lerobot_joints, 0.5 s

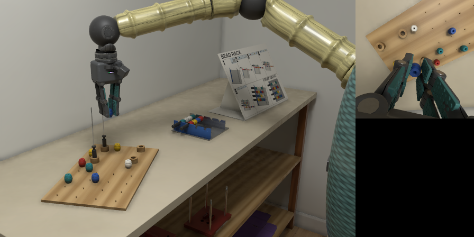R joints 119 14 62 78 -57 -78 78, 832 50 182, -1 1 -100, 43 90 0, 18. Torso joints 558. Base. Camera 97 914 541, 47 -82 -33, -87 -50 1
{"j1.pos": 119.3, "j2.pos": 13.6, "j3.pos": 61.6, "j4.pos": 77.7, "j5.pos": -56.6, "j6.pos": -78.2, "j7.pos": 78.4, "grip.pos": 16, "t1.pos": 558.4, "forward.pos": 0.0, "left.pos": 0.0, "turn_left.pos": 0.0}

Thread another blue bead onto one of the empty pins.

{"j1.pos": 118.8, "j2.pos": 13.3, "j3.pos": 62.0, "j4.pos": 64.4, "j5.pos": -55.9, "j6.pos": -85.4, "j7.pos": 67.9, "grip.pos": 0, "t1.pos": 559.1, "forward.pos": 0.1, "left.pos": 0.0, "turn_left.pos": 0.0}
